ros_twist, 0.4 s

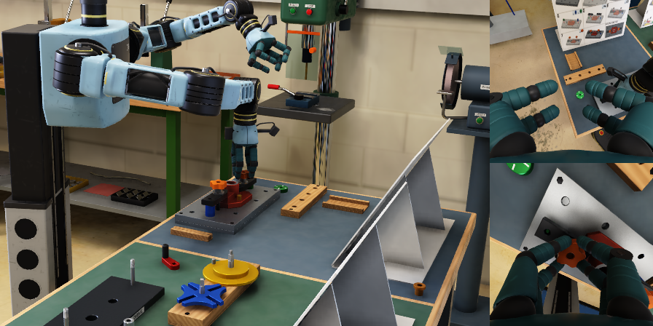R 429 56 83, 0 0 -100, 23 -97 0, 5, tips 20 -7 127, 19 14 130, -19 14 130, -19 -18 131. L 510 236 332, 56 -49 -67, -65 -76 0, 29, tips 19 23 109, 19 -23 109, -19 -23 109, -19 22 109. Base. Camera 511 -1755 655, -4 96 -29, 100 5 3

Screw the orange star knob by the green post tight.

right_twist: {linear: {x: -0.001, y: 0.001, z: -0.002}, angular: {x: 0.01, y: 0.01, z: -2.01}}
right_gripper: {position: 0.010}
right_thumb: {thumb_x: 0.000, thumb_y: 0.000, thumb_z: 0.000}
right_index: {index_x: 0.000, index_y: 0.005, index_z: 0.000}
right_middle: {middle_x: 0.000, middle_y: 0.002, middle_z: 0.001}
right_ring: {ring_x: 0.000, ring_y: -0.002, ring_z: 0.000}
left_twist: {linear: {x: -0.001, y: 0.000, z: 0.001}, angular: {x: 0.00, y: 0.00, z: 0.00}}
left_gripper: {position: 0.029}
left_thumb: {thumb_x: 0.000, thumb_y: 0.000, thumb_z: 0.000}
left_index: {index_x: 0.000, index_y: 0.000, index_z: 0.000}
left_middle: {middle_x: 0.000, middle_y: 0.000, middle_z: 0.000}
left_ring: {ring_x: 0.000, ring_y: 0.000, ring_z: 0.000}
cmd_vel: {linear: {x: 0.000, y: 0.000}, angular: {z: 0.000}}
